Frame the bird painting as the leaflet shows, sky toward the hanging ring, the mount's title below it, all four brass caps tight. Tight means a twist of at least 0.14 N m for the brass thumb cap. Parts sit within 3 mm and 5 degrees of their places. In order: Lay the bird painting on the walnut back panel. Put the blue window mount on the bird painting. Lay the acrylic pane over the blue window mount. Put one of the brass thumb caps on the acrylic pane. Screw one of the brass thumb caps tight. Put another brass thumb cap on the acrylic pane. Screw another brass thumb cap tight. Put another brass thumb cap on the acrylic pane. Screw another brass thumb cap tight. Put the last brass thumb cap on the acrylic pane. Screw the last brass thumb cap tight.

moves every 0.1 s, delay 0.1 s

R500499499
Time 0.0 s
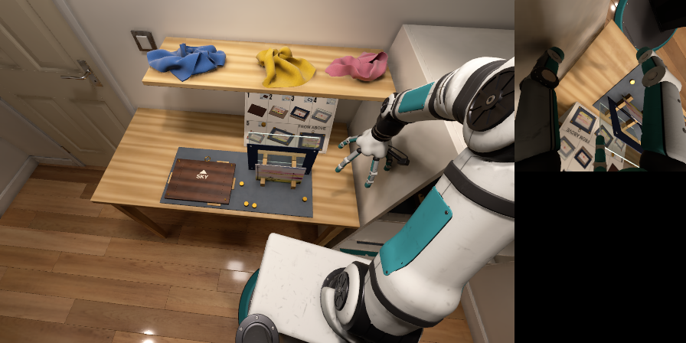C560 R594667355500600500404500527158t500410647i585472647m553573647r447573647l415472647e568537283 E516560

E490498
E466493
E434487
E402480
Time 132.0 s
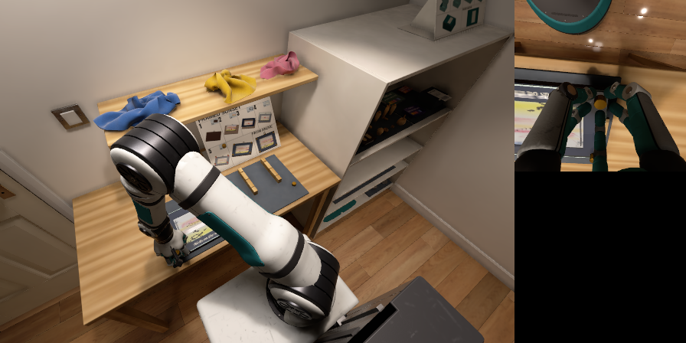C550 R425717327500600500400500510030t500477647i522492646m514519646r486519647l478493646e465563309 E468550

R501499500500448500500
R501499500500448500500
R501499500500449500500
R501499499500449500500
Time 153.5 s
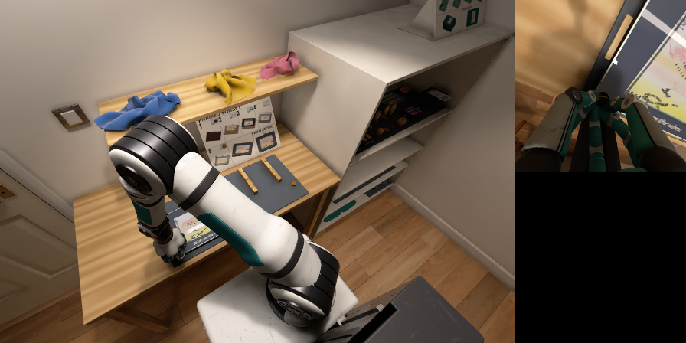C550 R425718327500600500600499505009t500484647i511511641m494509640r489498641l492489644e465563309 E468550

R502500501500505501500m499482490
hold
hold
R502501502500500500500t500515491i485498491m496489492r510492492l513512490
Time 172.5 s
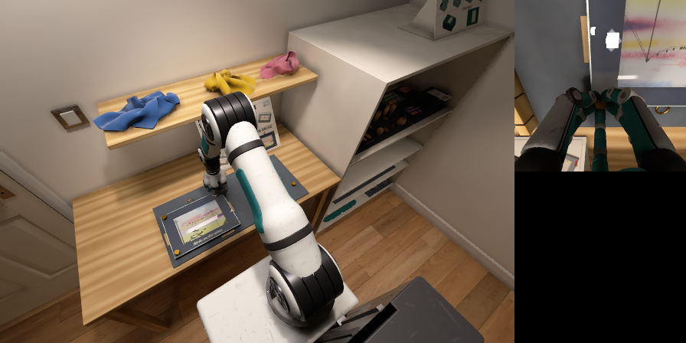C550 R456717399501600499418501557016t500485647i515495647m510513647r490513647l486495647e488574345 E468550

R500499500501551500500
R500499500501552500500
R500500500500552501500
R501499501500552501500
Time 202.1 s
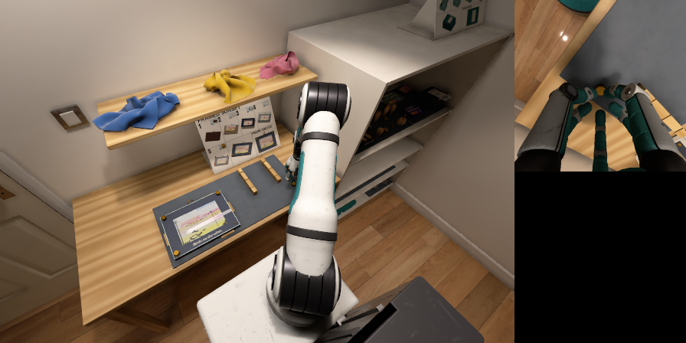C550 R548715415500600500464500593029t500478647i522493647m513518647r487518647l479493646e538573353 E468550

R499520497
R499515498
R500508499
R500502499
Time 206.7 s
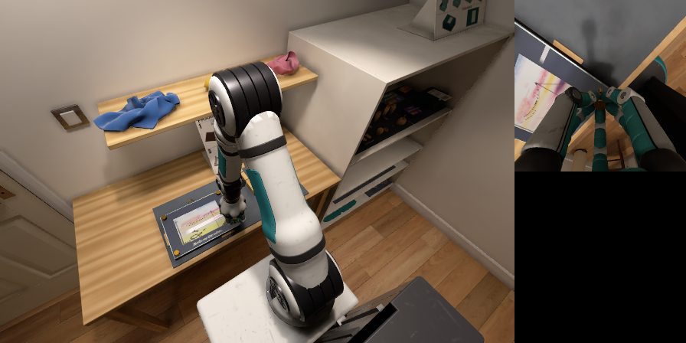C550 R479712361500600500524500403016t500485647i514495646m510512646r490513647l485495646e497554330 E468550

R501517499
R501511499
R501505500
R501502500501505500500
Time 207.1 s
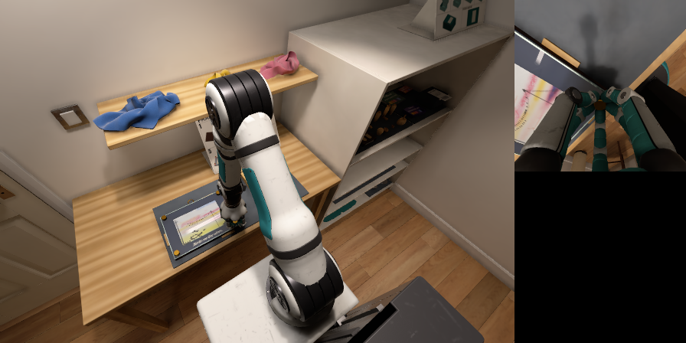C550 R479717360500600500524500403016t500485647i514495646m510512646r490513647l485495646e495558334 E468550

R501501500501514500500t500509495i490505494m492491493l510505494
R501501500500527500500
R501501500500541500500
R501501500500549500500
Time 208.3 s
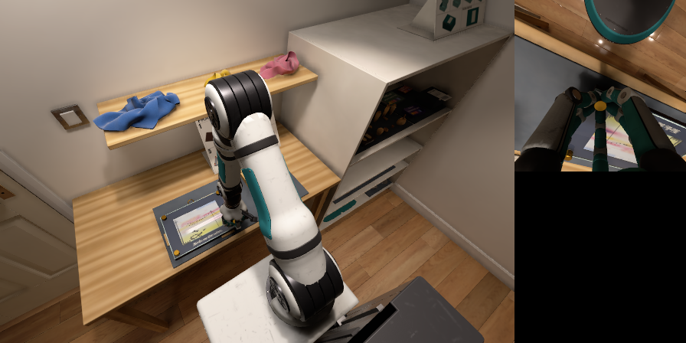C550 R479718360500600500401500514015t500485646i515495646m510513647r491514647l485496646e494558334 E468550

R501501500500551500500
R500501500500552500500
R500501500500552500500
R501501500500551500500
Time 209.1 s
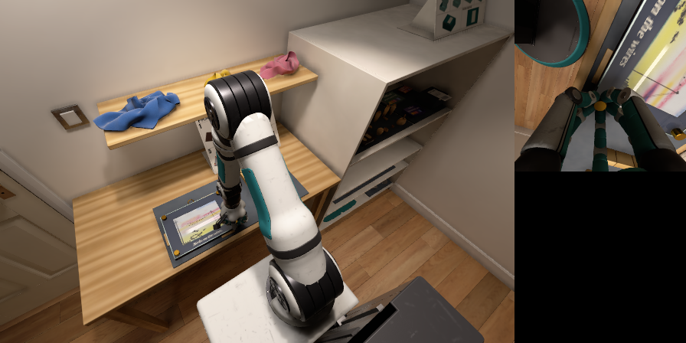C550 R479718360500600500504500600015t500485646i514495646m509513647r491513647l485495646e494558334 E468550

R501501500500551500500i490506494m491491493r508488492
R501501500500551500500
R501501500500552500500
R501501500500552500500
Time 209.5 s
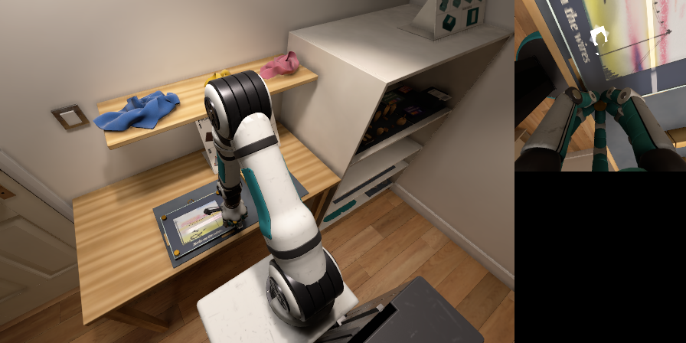C550 R479718360500600500579500561015t500485646i514495646m509513646r490513646l485495646e494558334 E468550

R501501500500551501500
R501501500500551501500
R501501500500552500500
R501501500500552500500
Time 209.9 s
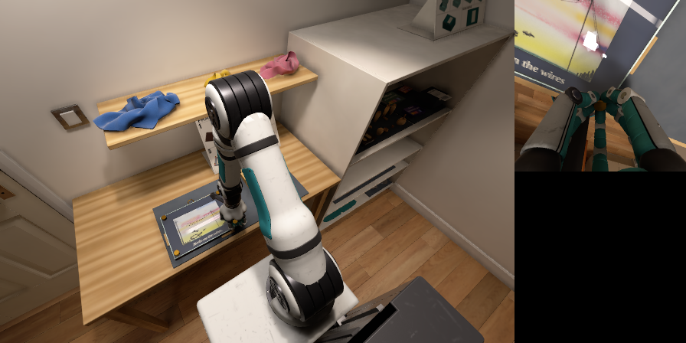C550 R479718360500600500599500488015t500485646i514496646m509513646r490513646l485495646e494558334 E468550

R501501500500551500500
R501501500500549500500
R501501500501532500500
R501501500501512500500
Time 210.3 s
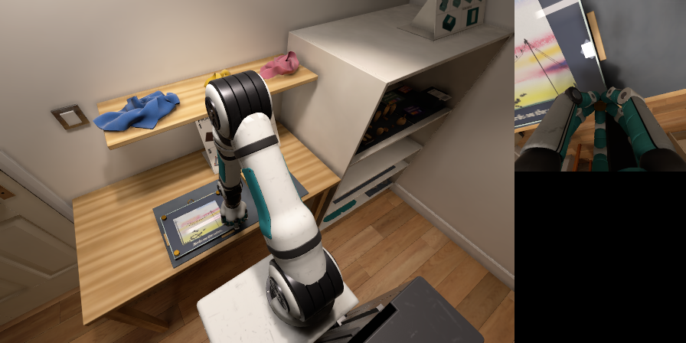C550 R479718361500600500571500430015t500485646i514496646m509513646r490513646l485495646e494558334 E468550

hold
hold
Rt500504497i495503497m496494496r505493496l506502497
R501501499500498500500t500501500i499500500m500499500r501499500l501500500
R501501499500492500500t500499500i501500500m500501500r500501500l499500500
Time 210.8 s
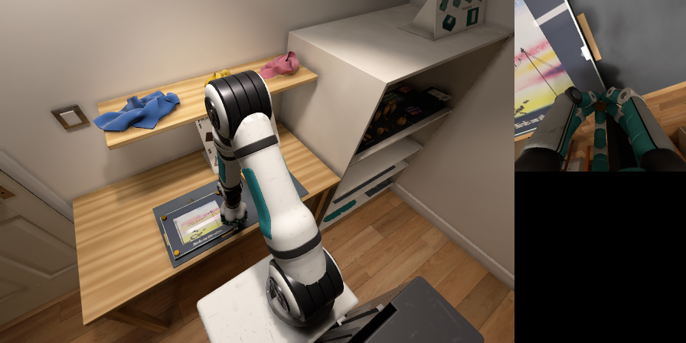C550 R479718361500600500570500429016t500485646i515496646m509513646r490514647l484495646e494558334 E468550

R501501499500483500500m500501500
R501500499500468500500t500499499i501500499r500501499l499500499
R501499499500455500500t500499500m501501500r499501500l499500500
R501499500500450500500t500496500i504498500m503503500r497503500l495499500
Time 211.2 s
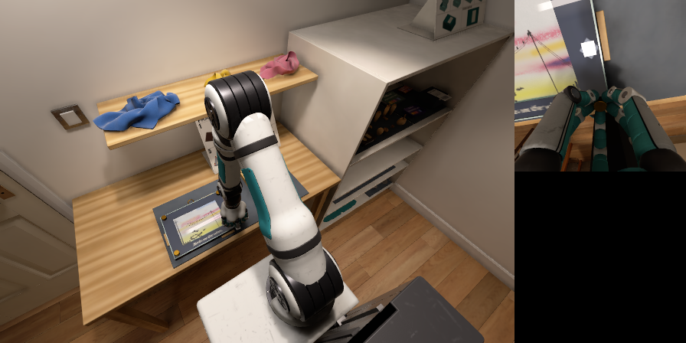C550 R479718360500600500591500459020t500483646i516496646m509515647r490515646l483495646e494558334 E468550

R501499500500448501500t500494500i506497500m505504499r497504500l494498500
R501499500500448501500m503503500r498503500
R501499500500449500500t500498500i503499501m502502500l499499501
R501499500500449500500
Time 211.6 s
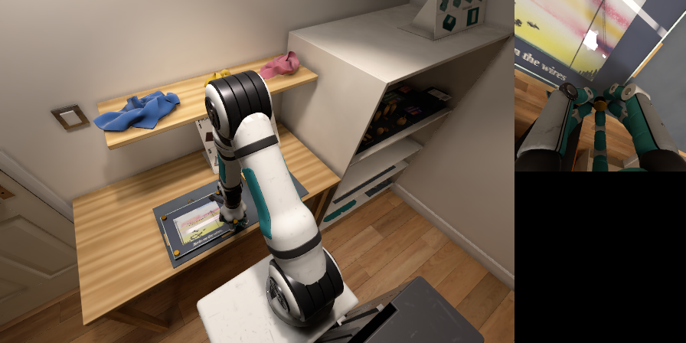C550 R479718360500600500593500536029t500477646i522493646m513518646r487518646l478493646e494558334 E468550

R501499499500448500500l501500500
R501498499500448500500
R501498500500448500500
R501499500500449500500
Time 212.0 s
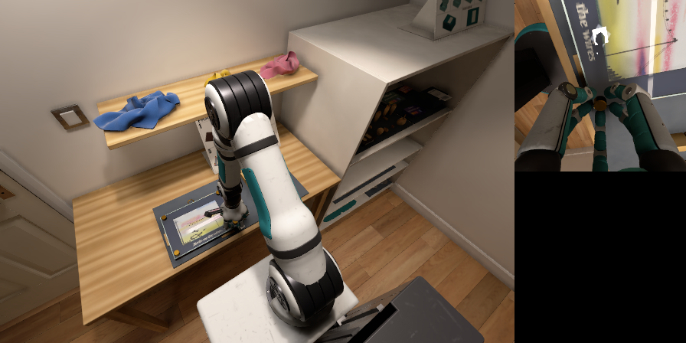C550 R479718360500600500539500592030t500477646i522493647m514519647r487518647l479493646e494558334 E468550

R501499500500449500500
R501499500500448500500
R501499499500448500500
R501499499500449500500
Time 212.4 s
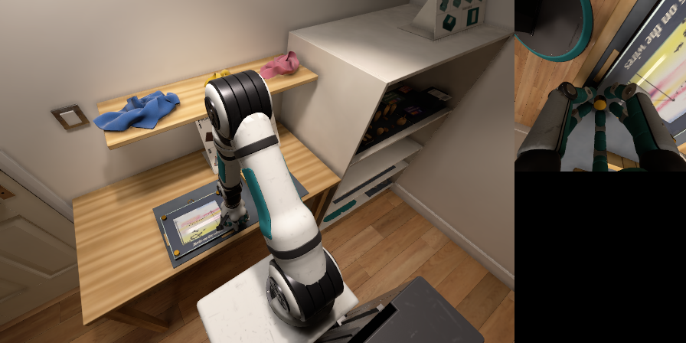C550 R479718360500600500471500596030t500477646i522493647m514519647r487518647l479493646e494558334 E468550

R501499500500449500500
R501499500500449500500
R501499500500448500500
R501499499500448500500
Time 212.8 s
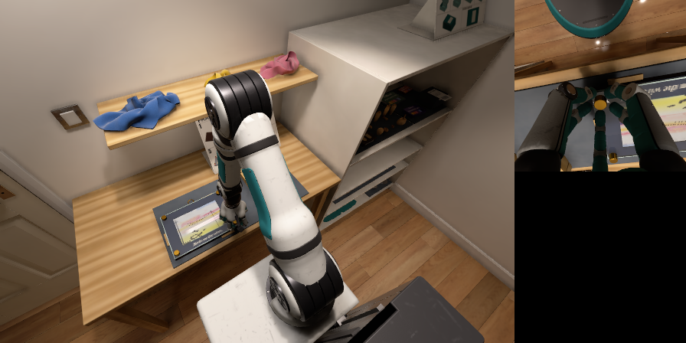C550 R479717360500600500412500547030t500477646i522493647m514519647r487518647l479493646e495558334 E468550

R501499499500449500500
R501499500500449500500
R501499500500448500500
R501499499500448500500
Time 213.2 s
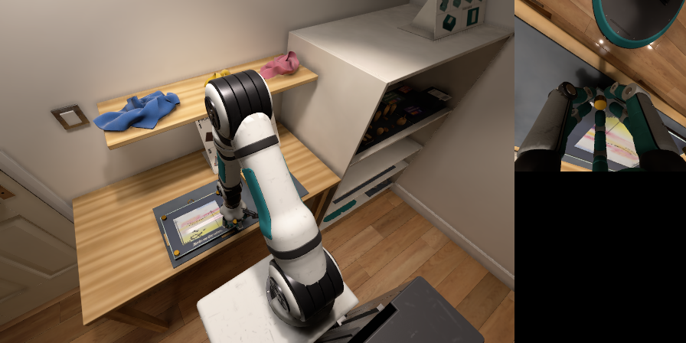C550 R479717360500600500408500461030t500477646i522493647m514519647r487518647l479493646e495558334 E468550

R501499499500449500500
R501499500500449500500
R501499500500449500500
R501499500500449500500
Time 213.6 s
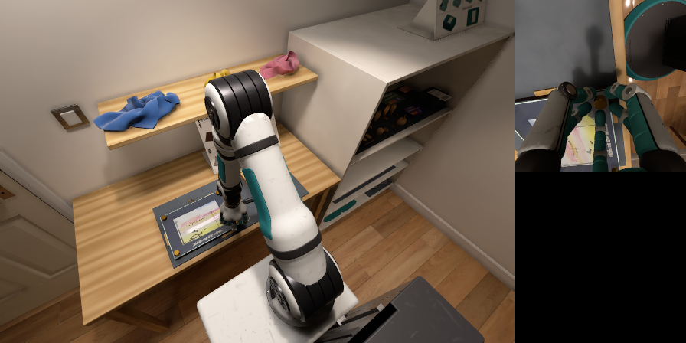C550 R479717360500600500463500407030t500477646i522493647m514519647r487518647l479493646e495557334 E468550

R501498499500450500500
R501498499500458500500
R501499499500478501500
R501500500500494501500
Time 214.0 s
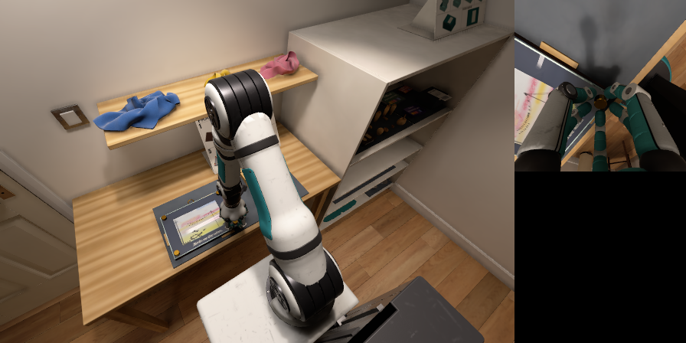C550 R479717360500600500529500404030t500477646i522493647m514519647r487518647l479493646e495557333 E468550

hold
hold
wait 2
R502499500
R503499500
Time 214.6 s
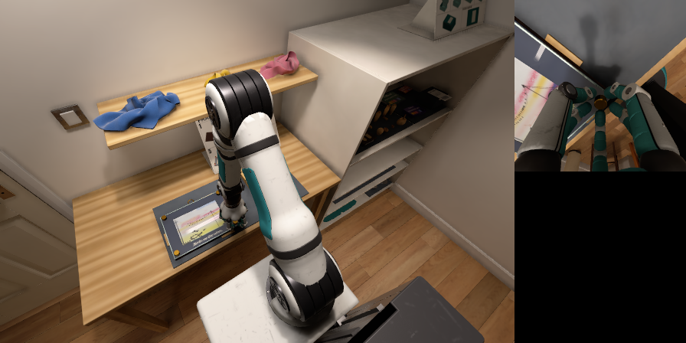C550 R479717360500600500530500405030t500477646i522493647m514519647r487518647l479493646e495557334 E468550

hold
hold
Rt500501500i498500500m500499500r501499500
R500499499500501500500t500504500i495501500m497496500r503496500l504501500
Rt500505500i495502500
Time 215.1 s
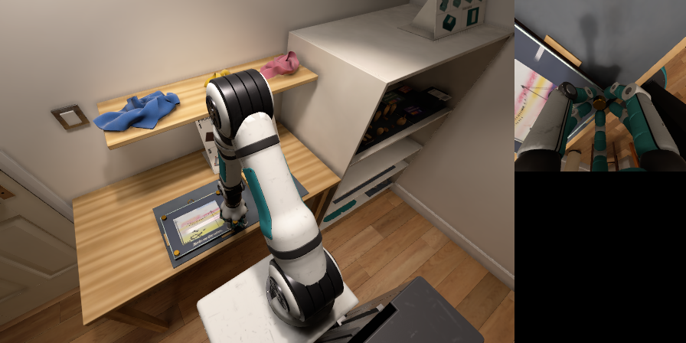C550 R479717360500600500530500405029t500478646i521493647m514518647r487518647l479493646e495557334 E468550

R500499500500502500500t500505500i494502500m497496500r503496500l504502500
R501500500500509500500t500505500i494502500m497496500r503496500l504502500
R501500499500517500500t500505500i494502499m497496500r502498500l504502500
R501500499500531500500t500500499i499501499m500499500r500500499l505501500
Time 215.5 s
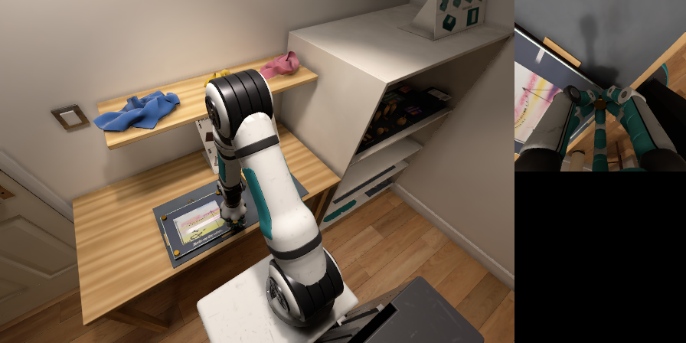C550 R479717360500600500520500402019t500483647i516495648m510514647r490515647l483495647e495557334 E468550

R501500500500543500500t500503498i494502497m497496497r503495497l504501498
R501501500500549500500t500507496i490504494m494493494r505490494l508502494
R501500500500551500500t500509495i486505492m491490492r508487493l512503492
R501500500500552500500r507488493l512502493
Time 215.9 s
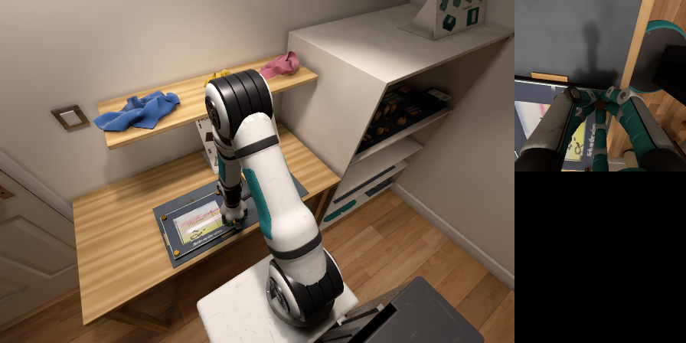C550 R479717360500600500465500406017t500484646i515495647m510513646r491514647l484496647e495557334 E468550

R500500500500552500500t500508496m492491494
R500499500500551500500
R501499500500551500500
R501499500501552500500
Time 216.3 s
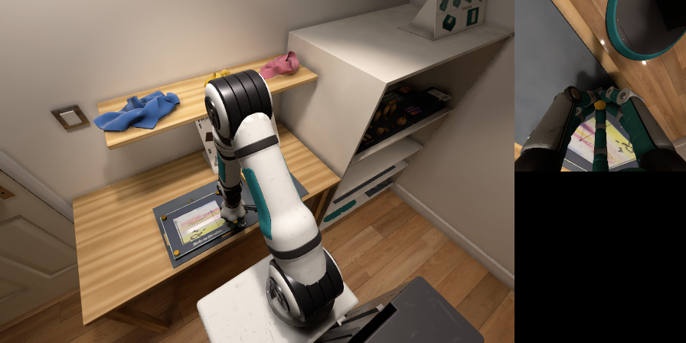C550 R479717360500600500409500459016t500484646i514495647m510513646r491514646l484495646e495558334 E468550

R501499500501552500500
R501499501500552500500
R501500501500552500500
R501500501500551500500
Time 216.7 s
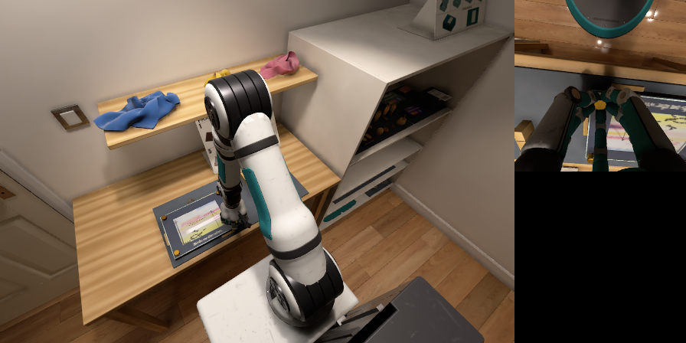C550 R479717360501600500411501546016t500484646i514495647m510512646r491514646l484495646e494558334 E468550

R501499500500551501500i488506493m491492494r505488494
R501499500500552501500
R502500500500552500500
R502500500500551500500
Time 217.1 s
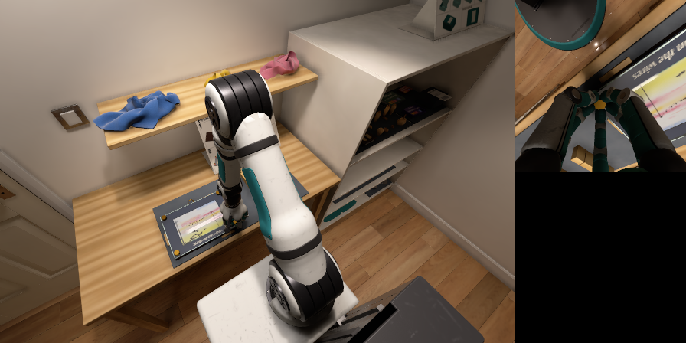C550 R479717360500600500471500596016t500484646i514495647m509513646r490513647l484495646e495558334 E468550

R502499500500551500500
R502499500500552500500
R502500500500552500500
R502500500500552500500
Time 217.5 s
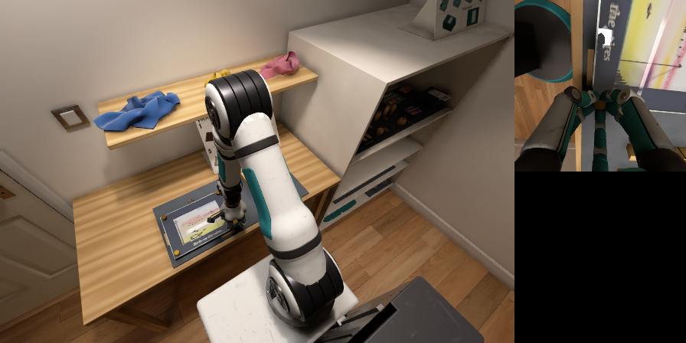C550 R479717360500600500547500588016t500484646i514495647m509513646r490513647l484495646e495558334 E468550

R502500500500552500500
R502500499500551500500
R502500499500551500500m493492495
R502500499500552500500
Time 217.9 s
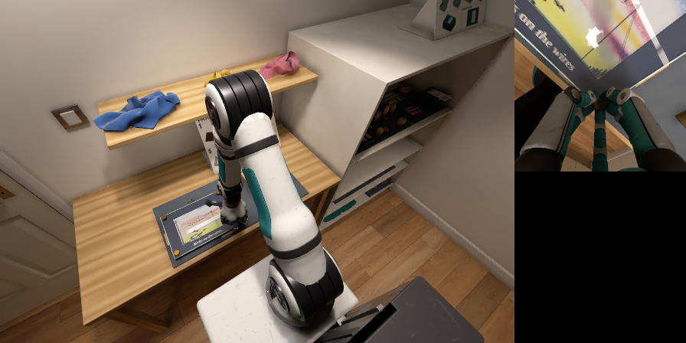C550 R479717360500600500596500528016t500484646i514495647m509513646r490513647l484495646e495558334 E468550

R501500499500552500500
R501500499500551500500
R501500499500551500500i487504493r507489493
R501500499500544500500
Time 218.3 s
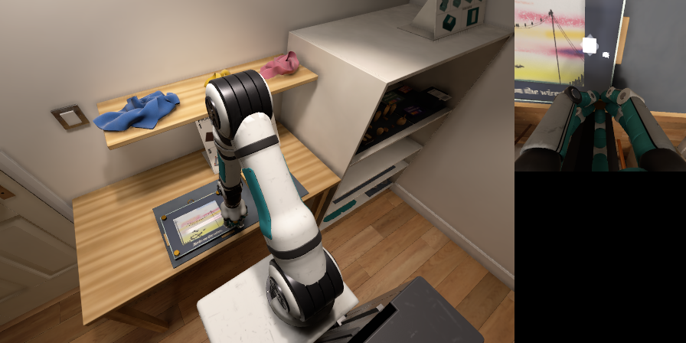C550 R479717360500600500587500452016t500484646i514495647m509513646r490513647l484495646e495558334 E468550

R501500499500523500500
R501500500500506500500
hold
hold
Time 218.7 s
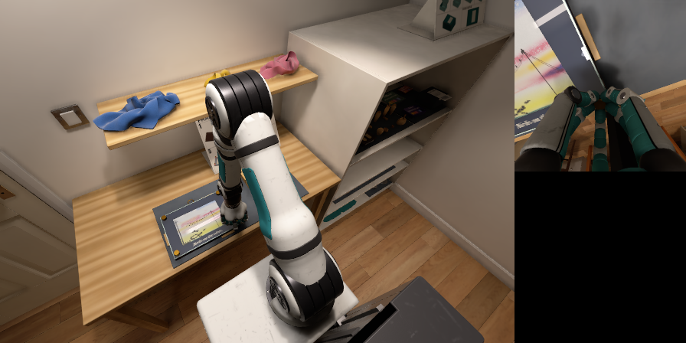C550 R479717360500600500569500427016t500484646i514495647m509512646r491513647l484495646e495558334 E468550

Rt500505497i492503496m496495497r504493496l507502497
R501499499500498500500t500501499i499501499m499499499r501499499l501500499
R501499499500491500500t500499500i501500500m500501500r500501500l499500500
R501500499500483500500m500501500
R501500500500469500500t500499500m500501500r500501500l499500500
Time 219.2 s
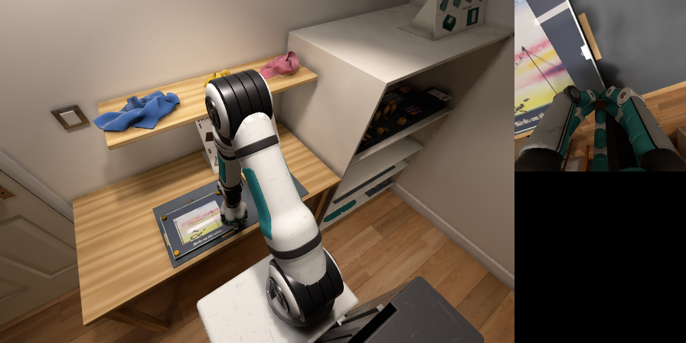C550 R479717360500600500575500434019t500483647i516494647m510514647r490514647l483494646e495558334 E468550

R501500500500456500500i500499500m501501500r499501500
R501499500500451501500t500496500i503498500m503503500r497503500l496499500
R501499499500449501500t500494500i507497499m503504500r497504500l495498500
R501499499500449500500t500496500i506498499l496499500
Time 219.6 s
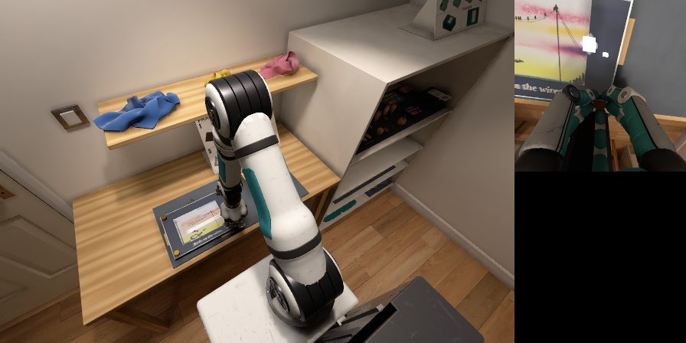C550 R479718360500600500600500494024t500480647i518493647m511516646r488516647l481494646e495558334 E468550

R500499500500449500500i504500500m502502500l498500500
R500499500500448500500
R501499500500448500500
R501499500500448500500i499500500
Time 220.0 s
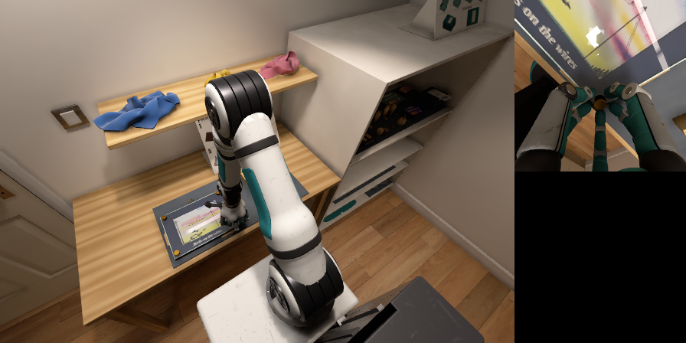C550 R479717360500600500574500567030t500477647i523493647m514518646r487519647l478493646e495558334 E468550

R501499500500449501500i499500500
R501499500500449501500
R502499499500448500500
R501499499500448500500
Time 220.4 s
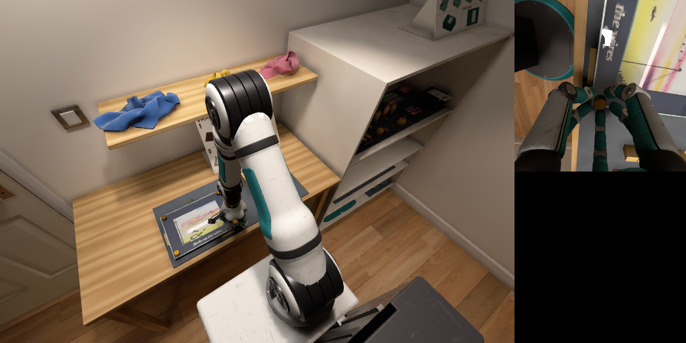C550 R479717360500600500514500599030t500477647i522493647m514518647r487519647l478493646e495558334 E468550

R501499500500448500500
R501500500500448500500
R501500500500449500500
R501499500500449500500
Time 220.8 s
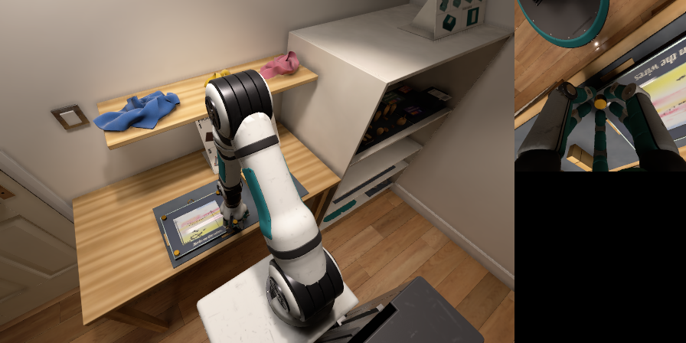C550 R479717360500600500431500572030t500477647i522493647m514518647r487519647l478493646e495558334 E468550

R501499499500448500500
R501499499500448500500
R501499499500449500500
R501499500500449500500
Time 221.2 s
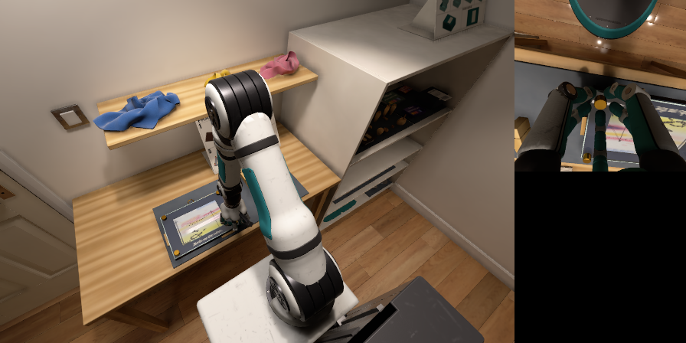C550 R479717360500600500400500502030t500477647i522493647m514518647r487519647l478493646e495558334 E468550

R501499500500448500500
R501499500500448500500
R501499499500448500500
R501499499500449500500
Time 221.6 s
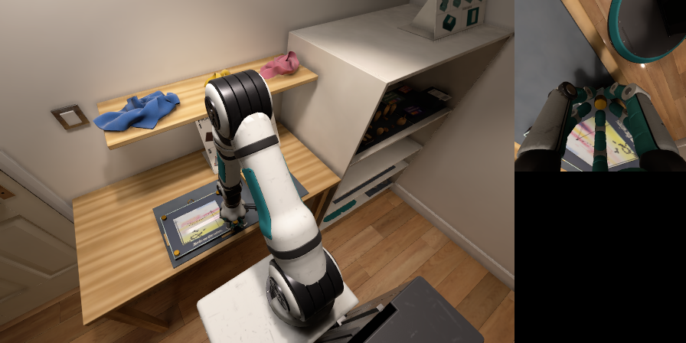C550 R479717360501600500422500437030t500477647i522493647m514518647r487519647l478493646e495558334 E468550

R501499500500450501500
R501499500500451501500
R501500500500451500500
R501500499500455500500
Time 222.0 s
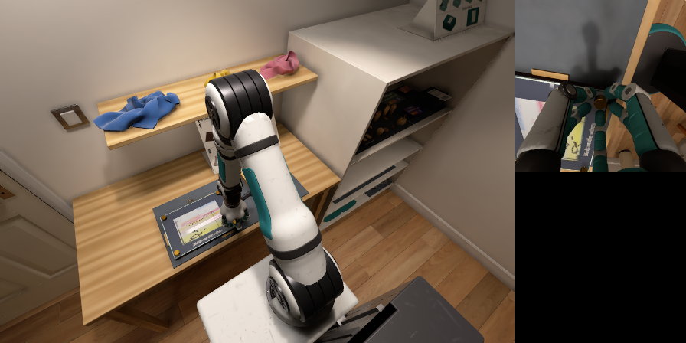C550 R479717360500600500497500400030t500477647i522493647m514518647r487519647l478493646e495557334 E468550

R501499499500474500500
hold
hold
Rt500501500i499500500r501499500
